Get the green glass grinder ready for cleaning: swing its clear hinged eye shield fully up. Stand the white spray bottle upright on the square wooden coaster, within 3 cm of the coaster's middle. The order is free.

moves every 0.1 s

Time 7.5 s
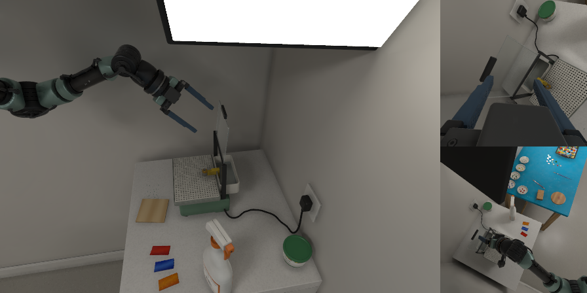C540 R491605404570571506441562448070e375586399

R504506466489506501500
R504507459486507502500
R504508455485507502500
R505508454485507503500
R504508454485508505500
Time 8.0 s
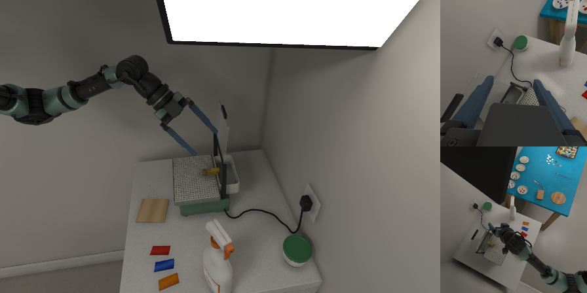C540 R493609380565572478432544442070e380589396

R503508455485508507500e516498499
R503508455486507508500e518497499
R503508455487507509500e521497498
R503508454488507510500
R502508455489507511500
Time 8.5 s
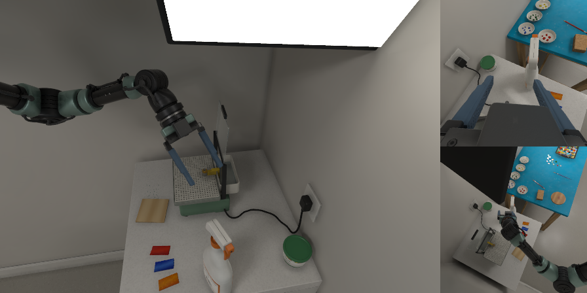C540 R495614355548573451418517445070e391588394

R502508457490507511500
R504510462493506509500
R505512469495504507500
R505512479
R504510488499500501500
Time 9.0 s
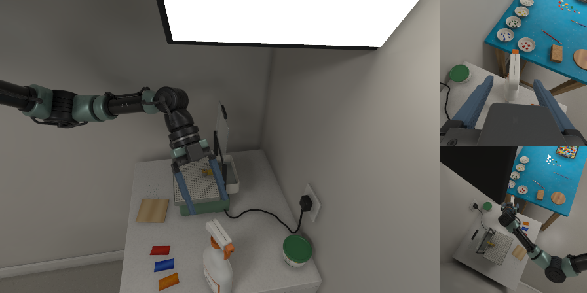C540 R497619338534573441413500450070e402586390

R502506495
R501502499
hold
hold
R502506497500500500482
R505512492500499500500
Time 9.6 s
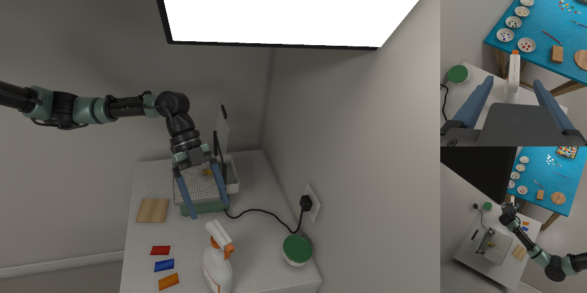C540 R498621337534573441413500450070e403587388

R507518487
R508521485
R509521484500499500500
R509519485
R507515488
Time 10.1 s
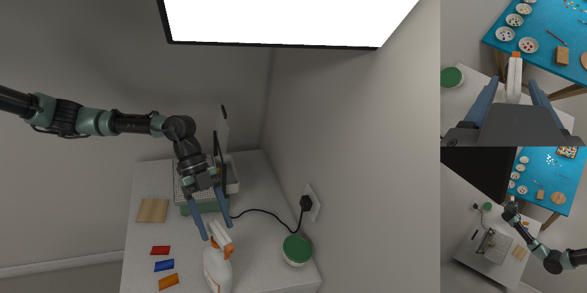C540 R502632329535573441414499449052e407589383

R505511492
R503506496
hold
hold
R500500500500500500493
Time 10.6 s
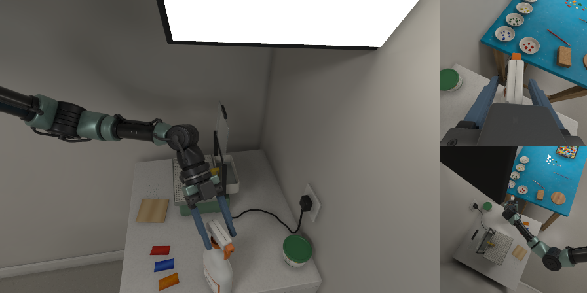C540 R504635327535573441414500449052e408590381

hold
R500500500500500500493
R500500500500500500493
hold
R500500500500500500493
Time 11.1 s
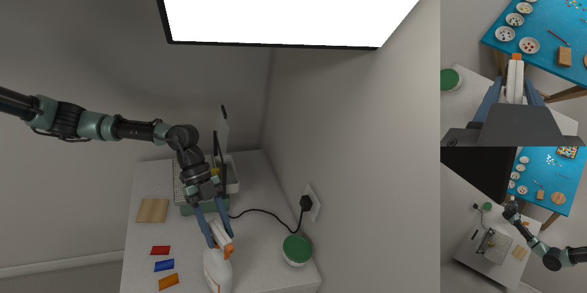C540 R504635327535573441414500449032e408590381

hold
R500500500500500500493
hold
R500500500500500500493
hold
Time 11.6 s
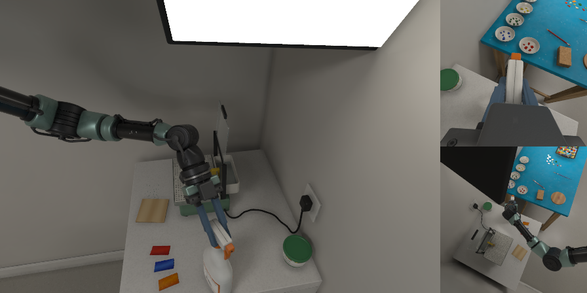C540 R504635327535573441414500449024e408590381

R500500500500500500493
R500499500
R499493501e499497505
R497485503500499500500e497496508
R490475509500498499500
R479470516500496499500
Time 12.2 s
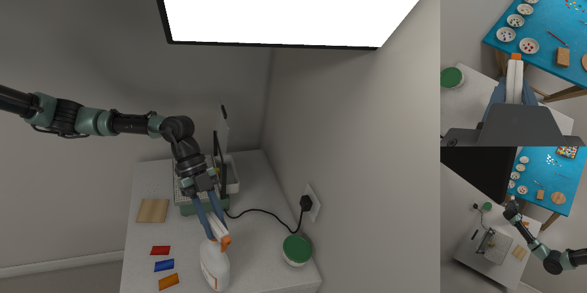C540 R500629329536574443416500446024e406589384

R470475523499495499500
R464483528499494499500
R460490530499493500500e453516501
R459494531499492500500e451515496
R459496531499492500500e451515490
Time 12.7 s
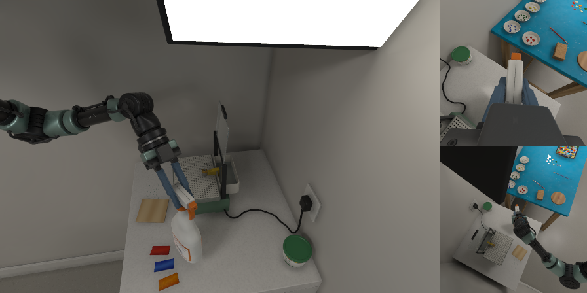C540 R480622346545573449424501435024e382597386

R459496531499492500500e452513486
R458496531499491500500e452509485
R458497532499490500500e452504486
R459497533500489500500e452498489
R459498534500488500500e451492491
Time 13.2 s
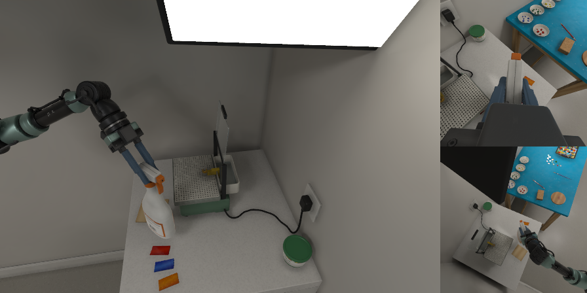C540 R460621362553573457437500423024e356600378

R461498535500487500500
R465497536500485500500
R476495537500484500500
R488495537500484500500
R499501533500485500500
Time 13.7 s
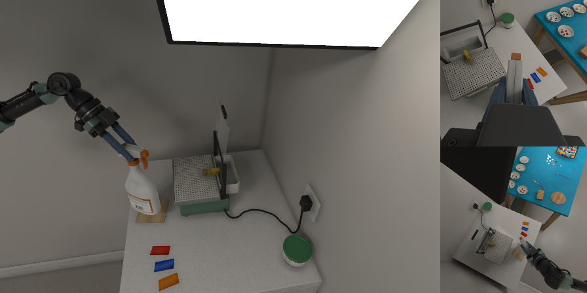C540 R445620384564573476464500407024e337596372

R504509527500487500500
R504512515500492500500
R501511506500496500500e502504493
R499506501
hold
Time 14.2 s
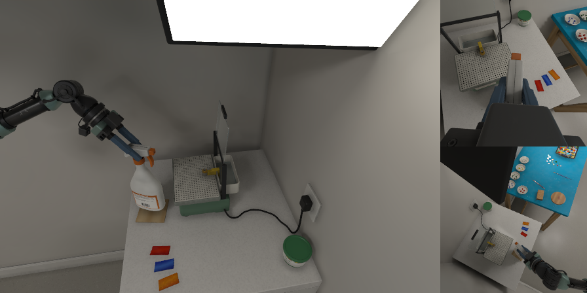C540 R446626390566573483474500403024e337597369

hold
hold
R500503499
R499508499
R499509500
R498508500
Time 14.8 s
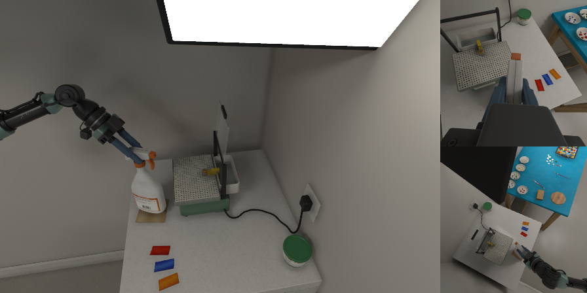C540 R446630389566573483474500403024e337597368

R499507500
R499506500
R499505500
R499503500
R499501500
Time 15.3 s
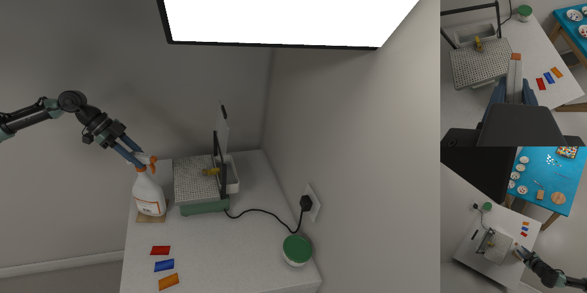C540 R446634389566573483474500403024e336597368

hold
hold
R500501500499500500528
hold
hold
hold
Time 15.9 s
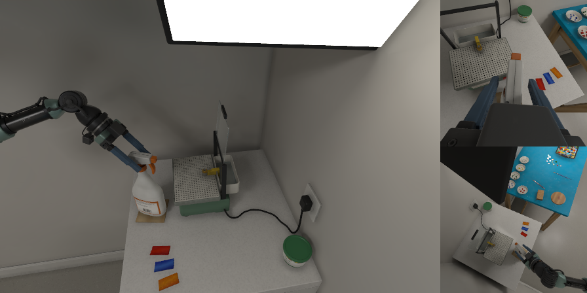C540 R446634389566573482474500403052e337597368

R497498500
R494491501
R490482503
R487474504e493495501
R487466504e494495503
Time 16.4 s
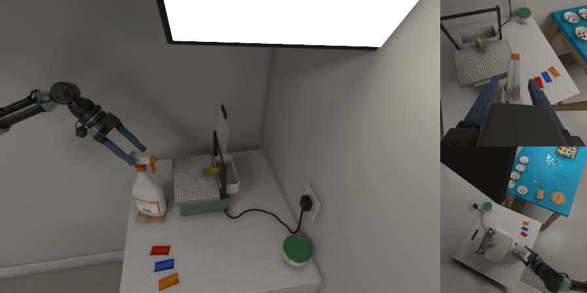C540 R442627390566573482474500403052e334595368

R488460503e496495508
R490460502e499494511
R492463502
R494470502
R496479501
